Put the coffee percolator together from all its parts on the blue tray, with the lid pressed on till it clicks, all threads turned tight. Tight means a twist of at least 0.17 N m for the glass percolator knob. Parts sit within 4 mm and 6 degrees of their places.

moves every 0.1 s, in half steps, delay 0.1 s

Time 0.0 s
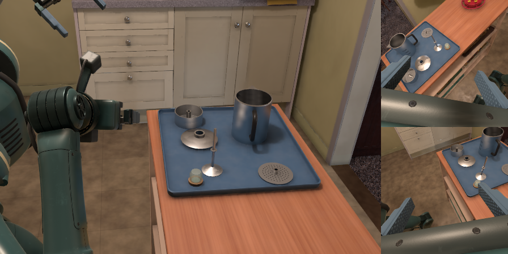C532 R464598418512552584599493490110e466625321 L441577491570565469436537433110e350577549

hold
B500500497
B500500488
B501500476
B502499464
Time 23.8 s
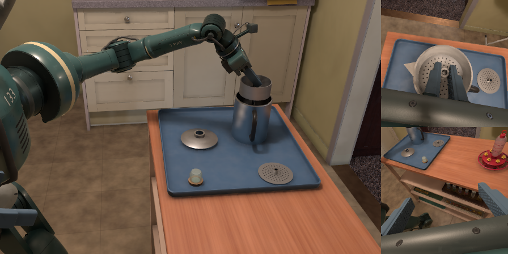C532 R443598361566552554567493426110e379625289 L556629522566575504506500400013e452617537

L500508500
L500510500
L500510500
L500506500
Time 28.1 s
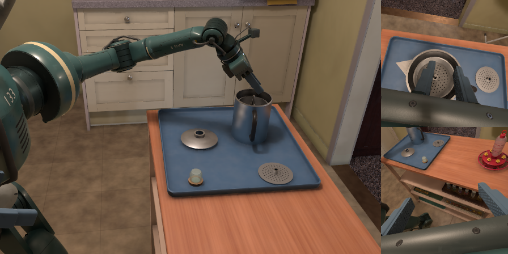C532 R443598361566552554567493426110e379625289 L557631517565576504505500400032e453615536

L522514406500504500500
L521520404499506498500
L523524401499506498500e544410464
L523530403500504500500e549424454
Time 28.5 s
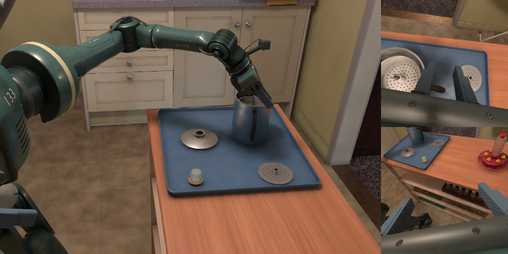C532 R443598361566552554567493426110e379625289 L561634498565576502502501400032e460597534

L521542408500506500500
L518558420
L515574437498506501500
L510584457498506501500
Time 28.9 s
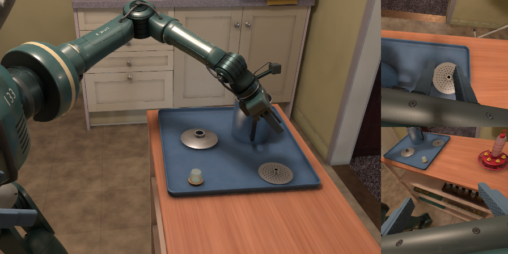C532 R443598361566552554567493426110e379625289 L565643479565576500499501400032e471584523

L508586477499506498500
L503574491
L501554498500502500500
L500530500
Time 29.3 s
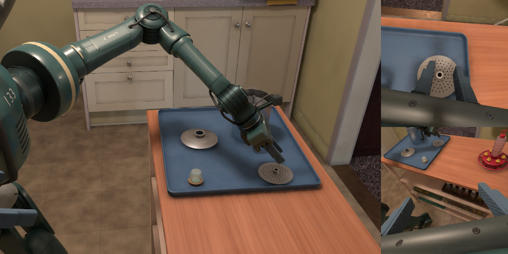C532 R443598361566552554567493426110e379625289 L567661473565576497495500400032e478585516

L500512500
hold
hold
L501512502e504496493
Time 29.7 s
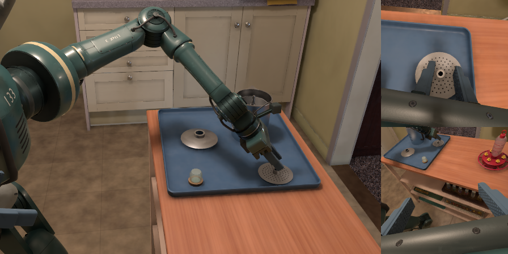C532 R443598361566552554567493426110e379625289 L567665473565576497495500400032e480586515

L501522502e509496487
L502526501e509496487
L503526503e511500486
L501520504
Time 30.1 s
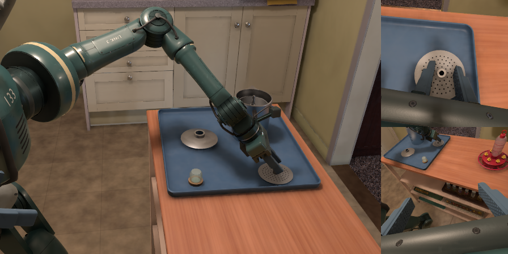C532 R443598361566552554567493426110e379625289 L567669473565576497495500400032e481586512

L500512500
hold
L500502500
hold
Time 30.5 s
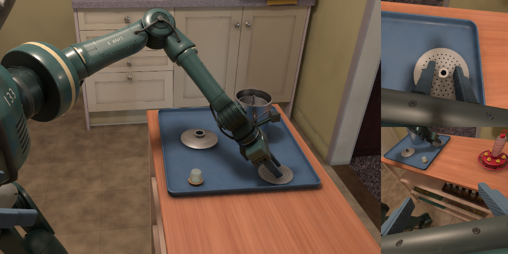C532 R443598361566552554567493426110e379625289 L567672473565576497495500400032e482586511

L500500500500500500468
hold
hold
hold
hold
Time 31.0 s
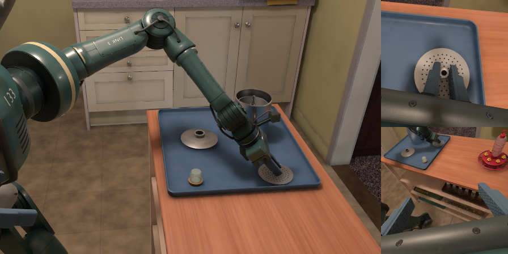C532 R443598361566552554567493426110e379625289 L567672473565576497495500400015e482586511

hold
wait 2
L500482500
L500460500
L498434501500498500500
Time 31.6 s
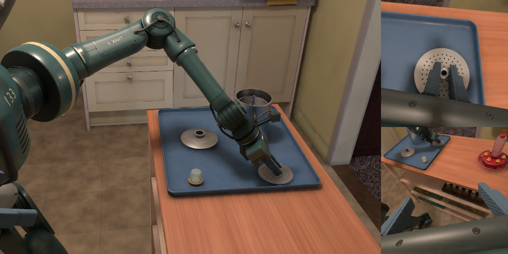C532 R443598361566552554567493426110e379625289 L567671473565576497495500400014e482586511

L498414501
L499402504500496500500
L497400511500496500500
L492406529500496500500
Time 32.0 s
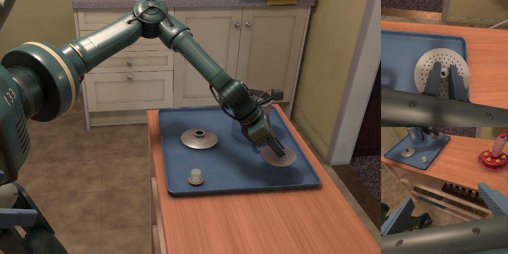C532 R443598361566552554567493426110e379625289 L567653474565576498497500400014e477579515

L488416550500496500500
L484432572500494500500
L480452587501494502500
L478470594
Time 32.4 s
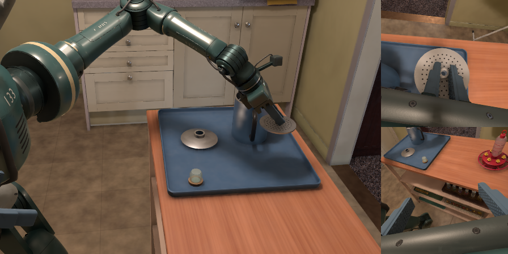C532 R443598361566552554567493426110e379625289 L565635484565576500500500400014e467579524

L477482597500496500500
Re500498500 L478490592e468650539
L480496585500496500500e487664512
L478504594502492501500
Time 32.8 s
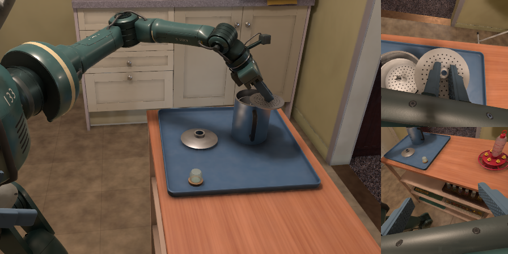C532 R443598361566552554567493426110e379625289 L560629502566575500501499400014e458600535

L480506585
L483518570502494501500
L491528540
L497524518
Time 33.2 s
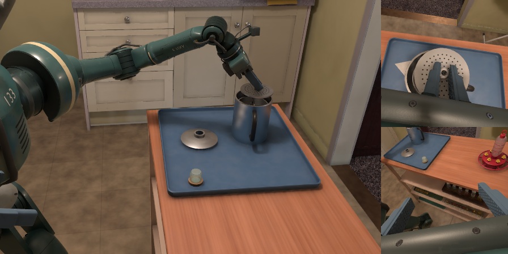C532 R443598361566552554567493426110e379624288 L556631519565576503504500400014e455623534

hold
hold
hold
L500502500
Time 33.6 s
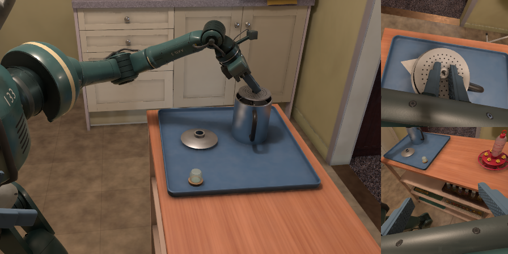C532 R443598361566552554567493426110e379624289 L556634522565576504506501400014e454625534

L500508500
L500512500
L500512500
L500510500
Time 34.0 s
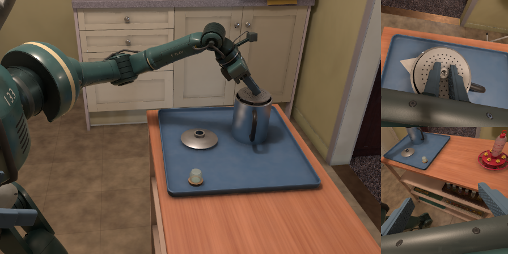C532 R443598361566552554567493426110e379624289 L556635522565576504506501400014e454626534

L500510500
L501510502
L501510502
L500512500
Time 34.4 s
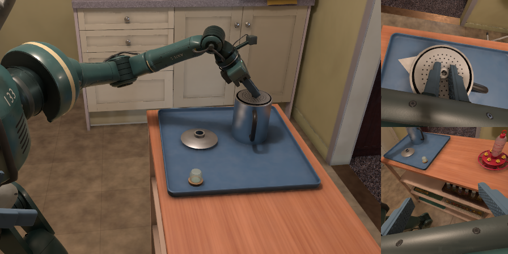C532 R443598361566552554567493426110e379624289 L556638522565576504506501400014e453627533

L500512500
L500512500
L500510500
L500510500
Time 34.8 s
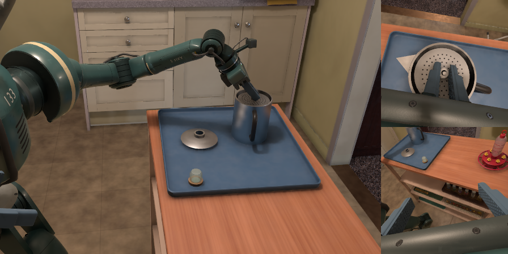C532 R443598361566552554567493426110e379624289 L556640522565576504506501400014e453629533

L500512500
L500512500
L500510500
L500500500
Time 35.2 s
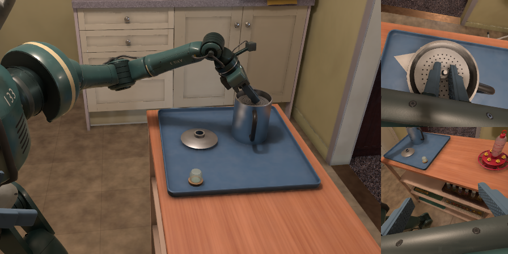C532 R443598361566552554567493426110e379624289 L556642522565576504506501400014e452630533

L500500500
hold
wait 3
L500500500500500500517
hold
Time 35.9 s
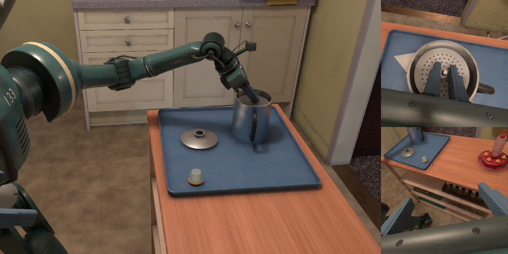C532 R443598361566552554567493426110e379624289 L556642522565576504506501400014e452630533

hold
hold
hold
L498488499501496502500
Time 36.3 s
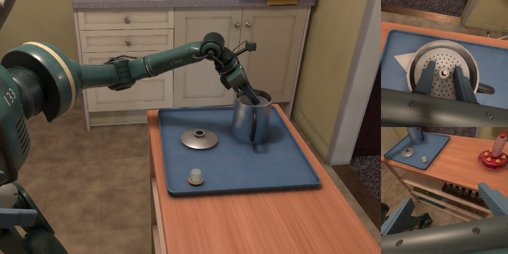C532 R443598361566552554567493426110e379624289 L556642522565576504506501400031e452630533

L496468499499492502521
L482452489497482509500
L459444475493468517500
L437466458490458522500
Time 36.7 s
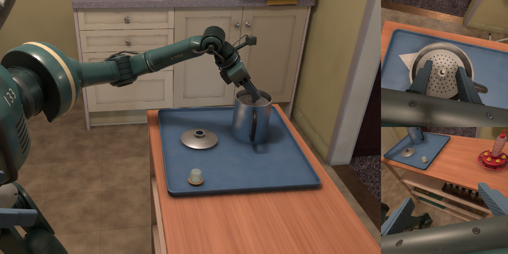C532 R443598361566552554567493426110e379624288 L554636521562578508512500401045e454626534

L421504446489454526500
L415532440489454526500
L417544437488454524500
L425550431486456523500
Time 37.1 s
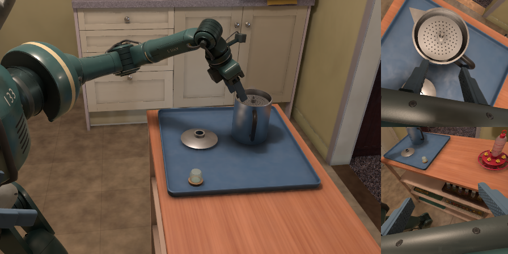C532 R443598361566552554567493426110e379624288 L538635510543588519544497410052e456619535

L431552424484456522500e507458504
Re500500500 L440550418481456520500e508396506
L447550414480456518500e517352493
L452548408478454517500e529358471
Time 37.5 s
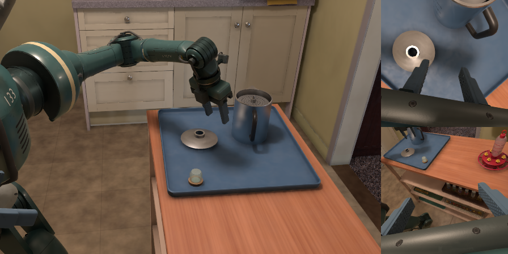C532 R443598361566552554567493426110e379624288 L524646495523595519571497430052e458607535

L459552397475454516500
L466548400475456514500
L469546405475460514500
L474536420480468510500
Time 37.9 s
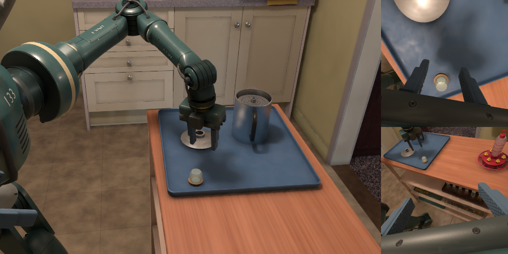C532 R443598361566552554567493426110e379624288 L514656475507599510591498458052e465583527

L483526443485478507500
L490516466491488505500
hold
hold
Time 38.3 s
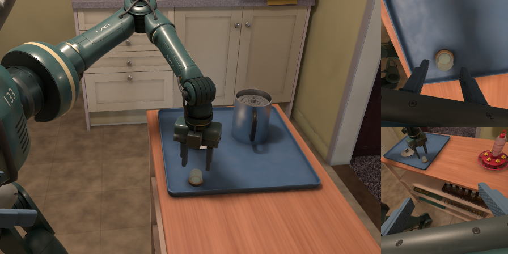C532 R443598361566552554567493426110e379624288 L510662463500600501597500475052e471579520

L502502499
L502514499
L502528501
L503536503
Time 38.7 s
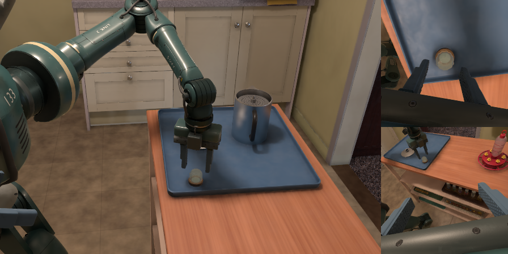C532 R443598361566552554567493426110e379624288 L510663462500600500597500475052e472579520

L501536502
L501526502
L500514500
L500506500
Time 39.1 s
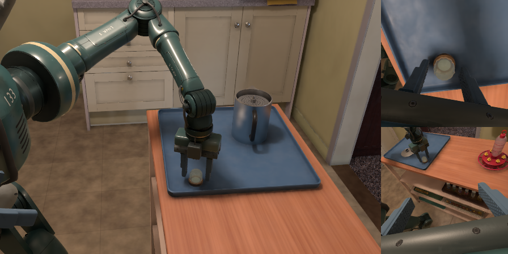C532 R443598361566552554567493426110e379624288 L510670463500600500597500475052e474580518

hold
hold
L500500500499500498460
L500500500499500498460
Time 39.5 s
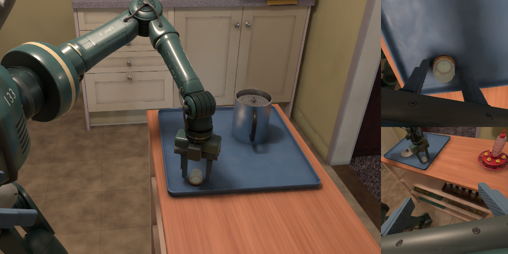C532 R443598361566552554567493426110e379624288 L510671463500600500597500475052e474580518

L500500500500500500460
L500500500500500500460
L500500500500500500465
hold
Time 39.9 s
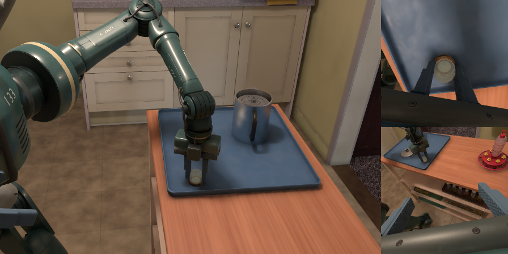C532 R443598361566552554567493426110e379624288 L510671463500600500597499475032e474581518

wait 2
L501482510500488500500e488510516
L502466529500474500500e470512534
L504460561500458500500e450530555
L504462584501448502500e435564569
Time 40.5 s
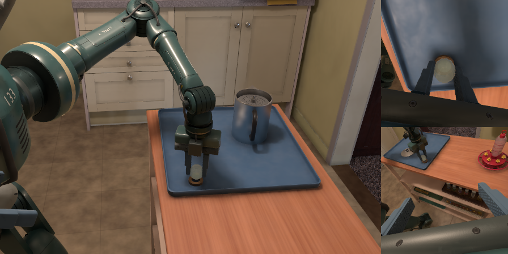C532 R443598361566552554567493426110e379624289 L510667465501600500599499484032e471582522

L502474585501452502500e436594565
L503486572502462501500e449628545
L502490562502468501500e459654523
L501490573501462502500e462634505
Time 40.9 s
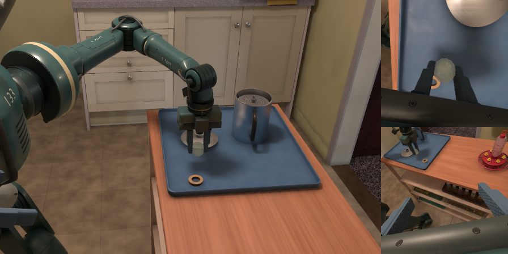C532 R443598361566552554567493426110e379624288 L512661482500600499598500518032e458603535

L502486598501452502500e457592502
L502488610502446501500e456550507
L502490606502444501500e462514511
L502496585502452501500e472504511
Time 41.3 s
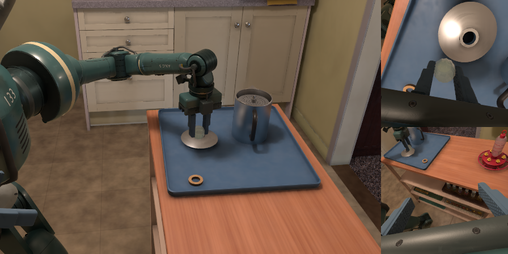C532 R443598361566552554567493426110e379624288 L512659500500600499587501549032e449624536

L501508554502466499500e483506505
L502512527502482499500e492508500
L502506508502492499500
hold
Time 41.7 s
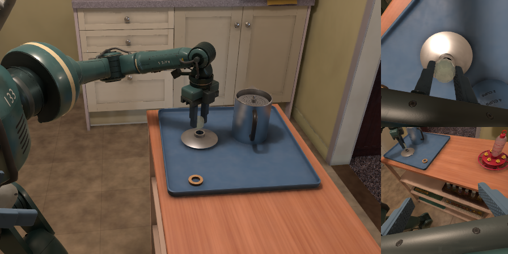C532 R443598361566552554567493426110e379624288 L513660513500600500572500570032e445626537

L500500500
hold
L502502499
L504504499
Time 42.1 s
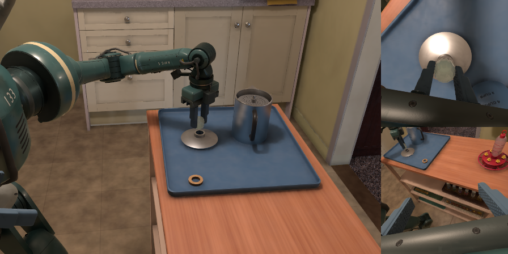C532 R443598361566552554567493426110e379624288 L513660513500600500571500571032e445626537

L506506498
L506508498
L504508499
L502508499
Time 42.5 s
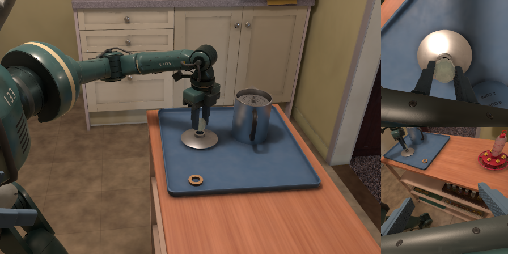C532 R443598361566552554567493426110e379624288 L514662512500600500571500571032e445626537

L502510499
L502510499
L500508500
L500508500
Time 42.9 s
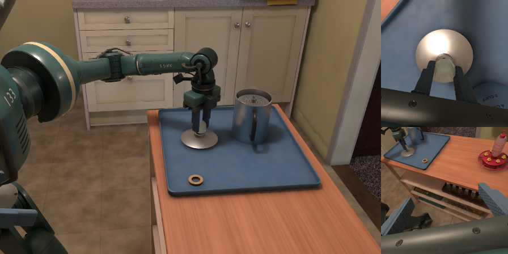C532 R443598361566552554567493426110e379624288 L514664512500600500571500570032e445626537

L500508500
L500500500
hold
hold
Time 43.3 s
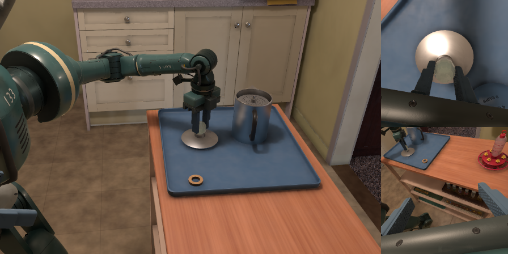C532 R443598361566552554567493426110e379624288 L514664512500600500571500570032e445626537

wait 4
L500502500500518500500
L500504500500544500500
L500504500500570500500
L500506500500586500500
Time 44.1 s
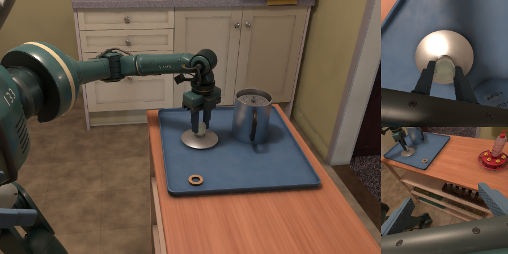C532 R443598361566552554567493426110e379624288 L514664512501600500581499559032e445626537

L500506500500594500500
L500506500501596502500
L501506502501596502500
L500508500501596502500
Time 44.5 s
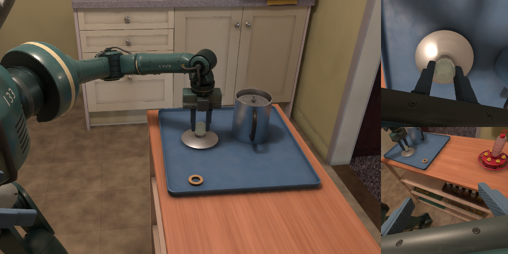C532 R443598361566552554567493426110e379624288 L514665512501600500600499497032e445625538

L500508500500596500500
L500506500500598500500
L500506500500598500500
L500506500500596500500
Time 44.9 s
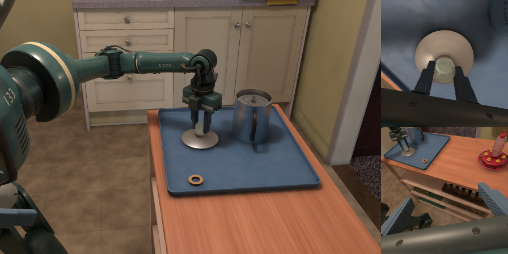C532 R443598361566552554567493426110e379624288 L514665512501600500573499432032e445624538

L500506500500596500500
L500508500500590500500
L500506500500566500500
L500506500500544500500
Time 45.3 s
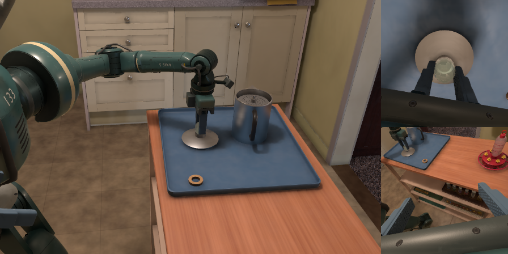C532 R443598361566552554567493426110e379624288 L514665512500600500512500401032e445622538

L500506500500534500500
L500506500500532500500
L500508500500532500500
L500508500500532500500
